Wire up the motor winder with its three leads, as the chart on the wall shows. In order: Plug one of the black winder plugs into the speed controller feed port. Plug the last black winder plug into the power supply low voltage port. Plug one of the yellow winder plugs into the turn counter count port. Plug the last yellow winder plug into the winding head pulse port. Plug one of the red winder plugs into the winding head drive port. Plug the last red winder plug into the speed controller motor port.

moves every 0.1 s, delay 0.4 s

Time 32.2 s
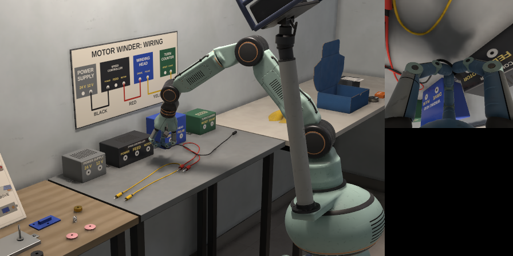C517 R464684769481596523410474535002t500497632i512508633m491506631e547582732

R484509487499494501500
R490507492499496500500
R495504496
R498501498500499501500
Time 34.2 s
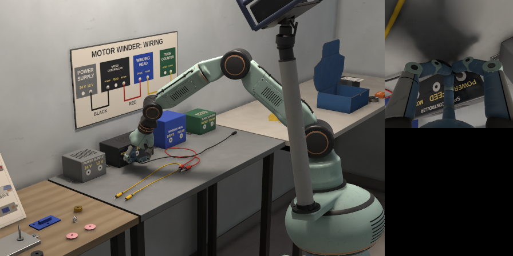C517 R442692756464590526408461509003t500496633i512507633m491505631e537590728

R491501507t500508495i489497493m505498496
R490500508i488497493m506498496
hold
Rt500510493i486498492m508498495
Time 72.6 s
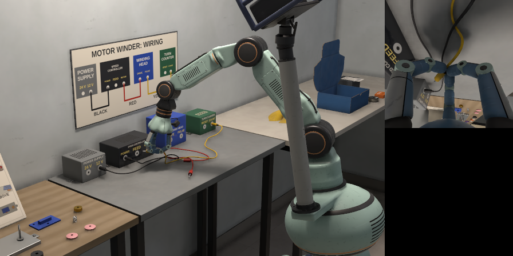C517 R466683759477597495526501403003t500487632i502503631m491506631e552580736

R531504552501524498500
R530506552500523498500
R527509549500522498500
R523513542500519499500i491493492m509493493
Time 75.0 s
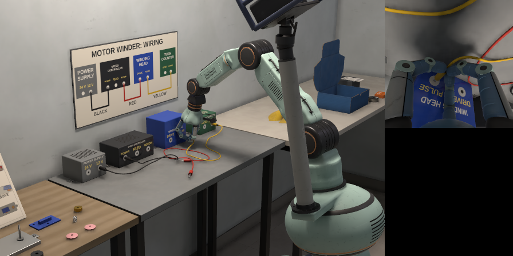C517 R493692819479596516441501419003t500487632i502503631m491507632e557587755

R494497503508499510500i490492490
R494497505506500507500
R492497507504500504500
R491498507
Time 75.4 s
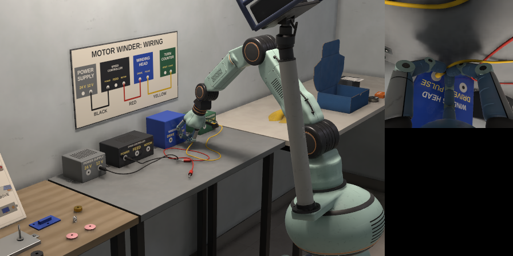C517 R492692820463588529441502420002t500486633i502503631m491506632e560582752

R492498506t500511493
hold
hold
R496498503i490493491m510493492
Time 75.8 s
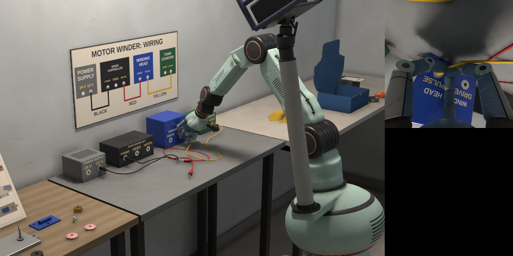C517 R491692821458584534440502420002t500486633i502503631m491506631e560582752

R499498500t500506496i496496495m505496495
R502498498t500497499i509503499m496501499
R505497495t500492500i517508501m490505501
R510493491t500491500i518509502m489505502
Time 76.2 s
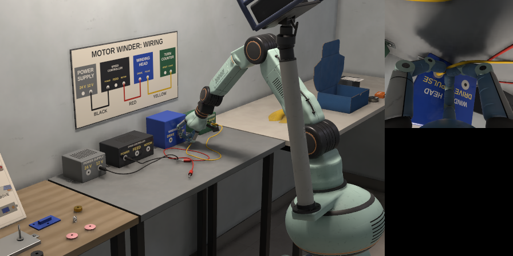C517 R491692821458584534440502420002t500486633i502503631m491506632e561582752

R512486488500499500500i514508502m492504502
R513481480499496498500t500498500i509505501
R510480471497492496500i502501500
R505485456495485492500i499499500
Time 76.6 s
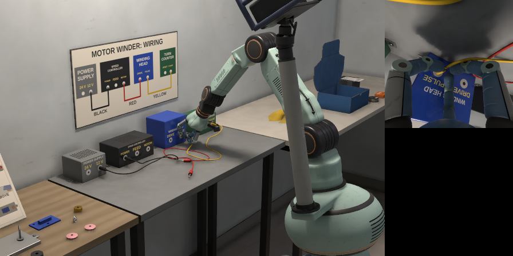C517 R493690819457584534441503420022t500479633i515509632m484510632e563579750

R499493445494479489500
R497498443494478488500i498499500
R497499446495479488500
R497500454496482490500
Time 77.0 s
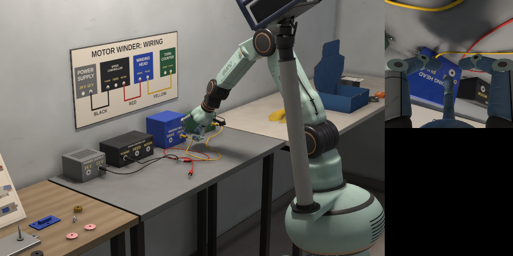C517 R497682806459587526452503413031t500477633i522513633m480511633e569572741

R497501463497485492500
R498502475498489494500
R499501484498493496500
R500500492
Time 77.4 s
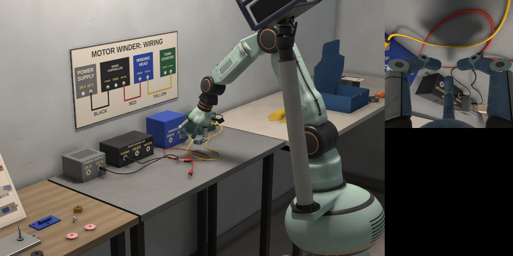C517 R496682782468594509481503402030t500477633i520512632m480511633e570569735

R500500497
R500500499500500499500
hold
hold
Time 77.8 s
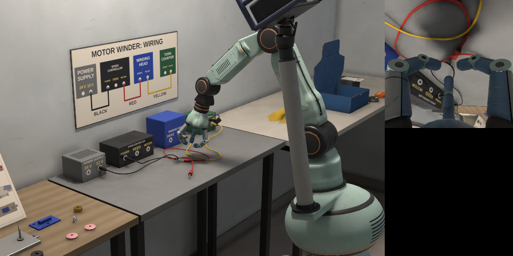C517 R496682774473596504492501400030t500477633i520512632m480511633e570569734

R500500495503498502500
R499500488506496504500
R499499477507491505500
R499498467506487505500
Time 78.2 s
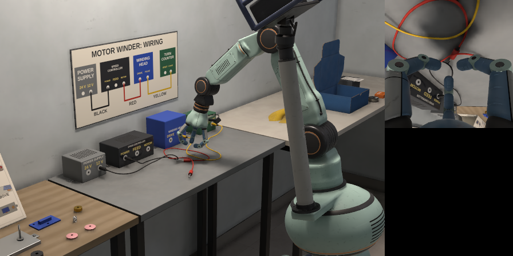C517 R496682774474597504492502400030t500477633i520512632m480511633e570569734

R499499461498484499500
R498500458490482492500
R498500465486483488500
R499501475486487487500
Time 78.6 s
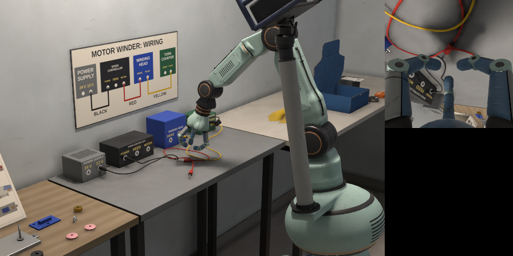C517 R496682765467594509504511401030t500477633i520512632m480511633e574566729

R499501483488490488500
R499501489491493490500
R499501492493495493500
R499500494494496495500
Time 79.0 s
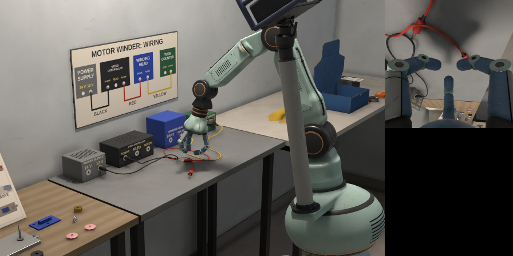C517 R496682749482597487528492404030t500477633i520512632m480511633e570568729

R500500497497498497500
hold
hold
hold
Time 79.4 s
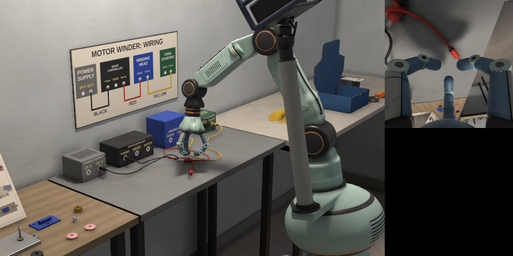C517 R496682744495597475534478409030t500477633i520512632m480511633e563571732

R500507499
R500514498500499499500
R501521498
R501525498
R501523497
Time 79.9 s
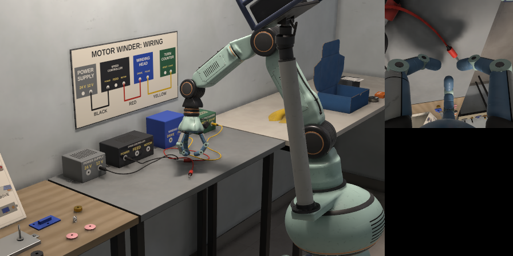C517 R496682744496597474534477409030t500477633i520512632m480511633e563572732

R501519497
R501514499500500500500
R500509500
R500508500
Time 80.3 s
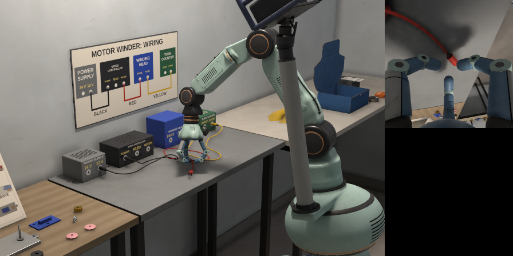C517 R496692743497597474535477409030t500477633i520512632m480511633e558575734

R500507500
R500504500
R501504499t500498501
hold
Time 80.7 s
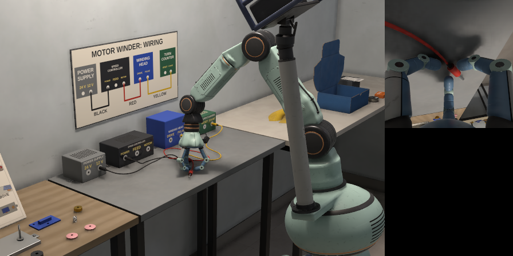C517 R497698743497597474535477409030t500477633i520512632m480511633e555577735

Rt500497502
Rt500503502i496497500m505497500
R500504499
Rt500504501i496497500
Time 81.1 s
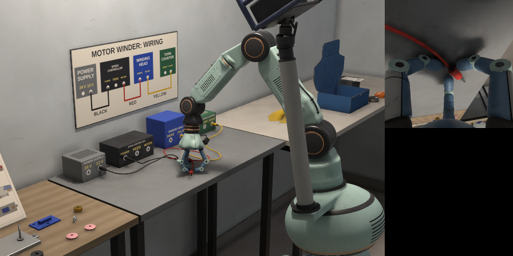C517 R496698743497597475535478409029t500479631i520512632m480511633e556577735

R501505498t500503501i496498500m505497500
Rt500503501i496498500m505497500
Rt500503501i495498500m505497499
Rt500503501i500501500m501500499
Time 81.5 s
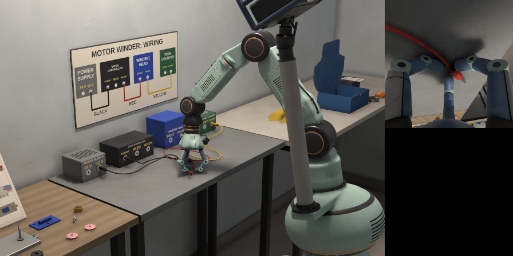C517 R496698743496597475535478409020t500482632i516509633m484509633e555577735

Rt500503501i500501499m501501499
Rt500503501
R501503498t500503501
Rt500503501
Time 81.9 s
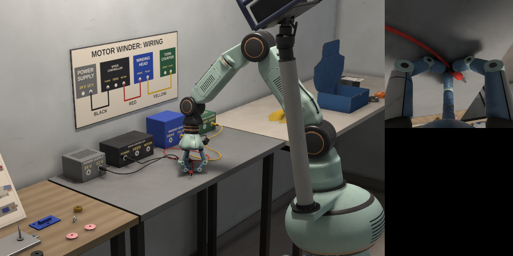C517 R496699743497597475535478409014t500486632i514508633m487506634e555577735

Rt500503501
Rt500504501
Rt500504501
Rt500501499i495497498m506497497
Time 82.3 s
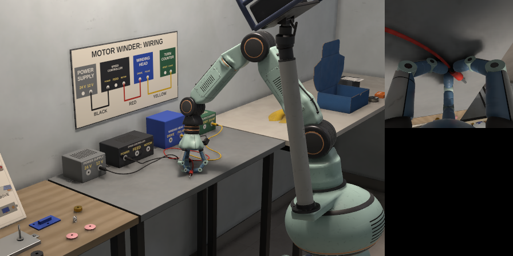C517 R496699743497597475535478409012t500490632i515509632m487507633e555577735

Rt500504496i490494494m511494493
Rt500507494i486491491m514492490
hold
hold
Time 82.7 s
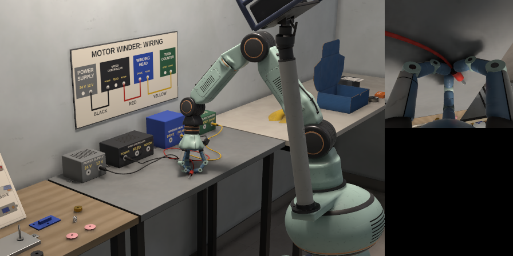C517 R497699743497597475535477409008t500495632i514509632m488507633e555577735

R500499499m511496493
R500496499
R500491500t500505497i490494493m509497494
R500487500t500504498i491495495m507498496
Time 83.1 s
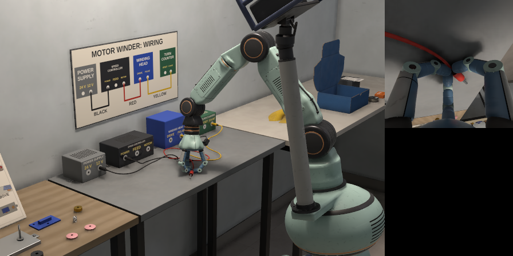C517 R497699743497597475535477409003t500496630i512507632m491503630e555577735

R500484500
R500483500m508498495
R500486501i491494494
R500489500
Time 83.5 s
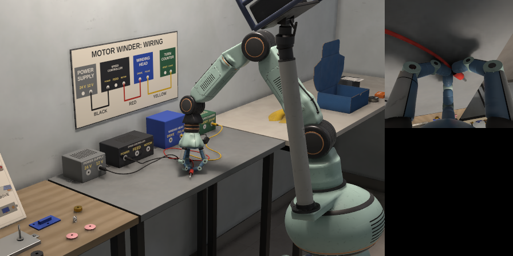C517 R497696742497597474535477409003t500496630i512507632m491503631e557576735

R500494500
hold
hold
hold
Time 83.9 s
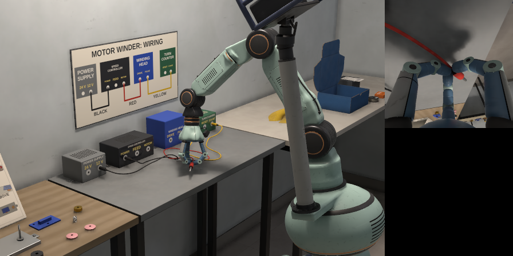C517 R497689743497597474535477409003t500496631i513507632m491503631e560573733

R500498504499504500500
R499495508499508500500
R499493513500513500500
R499492518499519500500
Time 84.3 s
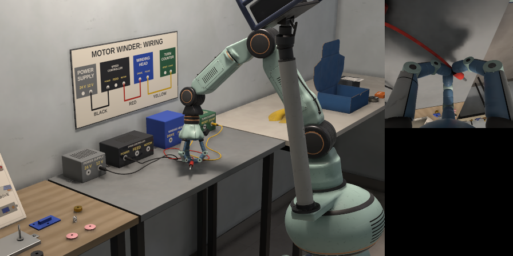C517 R497689743497597474535477409003t500496631i513507632m491503631e560573733

R498492523499524500500
R498492527499527500500
R498493528499529501500t500505497i489494493m509497494
R498494528500529501500t500506496i488493492m510496493
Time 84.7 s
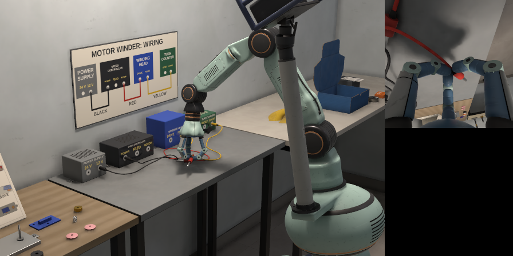C517 R496686748492596474516476404003t500496631i513507632m491503631e562572734

R498496527500529501500t500507495i487492490m511495492
R497497527500529501500
R498498528499529501500
R498499528500529501500
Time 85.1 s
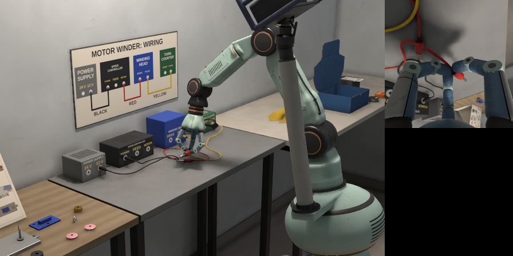C517 R495683760481596479475474407002t500496631i512507633m491503631e565572736

R498501527500529501500
R498502527500529502500
R499502527501529502500
R498503527501530501500t500505497i491494494m508497495
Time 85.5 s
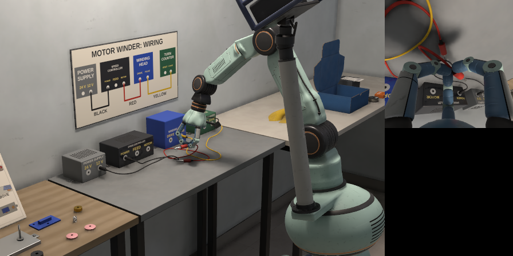C517 R493682773472595488437473427002t500496631i512507632m491503631e567571738

R498505526500529501500i490494493m509497494
R498508526501528501500t500506496i488493492m510496493
R498510525501527501500t500505497i490494493m508497495
R498511522501524501500i489494493m509497494
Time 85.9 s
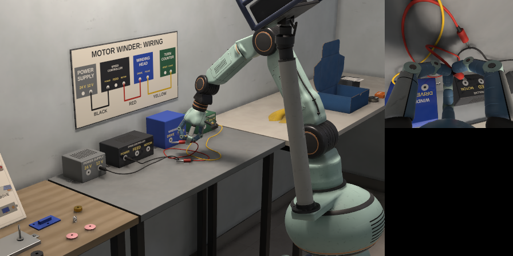C517 R492683785468595502412471462002t500496631i512507633m491503631e566572740

R499512518501520501500i490494493m508497495
R499512514501516501500m509497494
R499510510501511501500m508497495
R499507507501507500500
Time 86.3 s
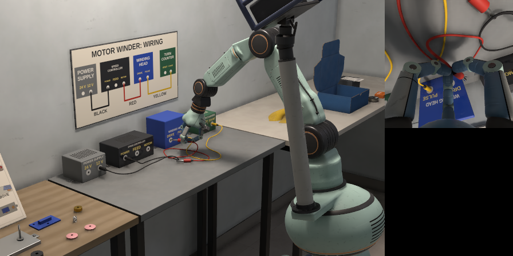C517 R492688796470594515405470499002t500496631i512507633m491503631e563576743

R500504503500504500500
hold
hold
R498500503502499501500
